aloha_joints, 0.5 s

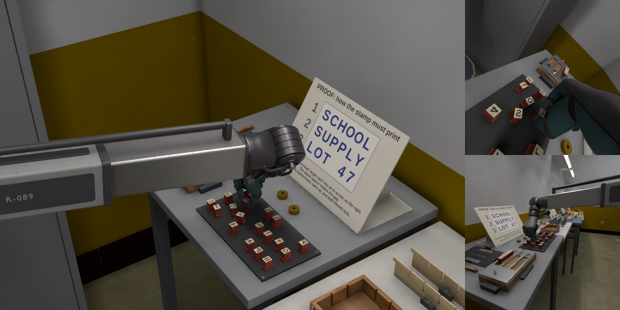R joints 4 83 242 35 -96 -109, 722 53 31, 0 1 -100, -25 97 1, 0, tips 15 37 121, 16 63 122, 6 33 77, -8 29 70, -16 30 60. Torso joints 693. Base. Camera 237 -1026 963, 32 76 -56, 91 -41 -4
[0.074, 1.457, 0.242, 0.617, -1.673, -1.902, 0.00, 0.015, 0.037, 0.121, 0.016, 0.063, 0.122, 0.006, 0.033, 0.077, -0.008, 0.029, 0.070, -0.016, 0.030, 0.060, 0.693, 0.000, 0.000, 0.000]

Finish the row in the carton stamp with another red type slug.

[0.059, 1.505, 0.228, 0.635, -1.656, -1.792, 0.00, 0.016, 0.050, 0.116, 0.018, 0.050, 0.119, 0.007, 0.032, 0.072, -0.008, 0.029, 0.063, -0.017, 0.031, 0.057, 0.693, 0.000, 0.000, 0.000]
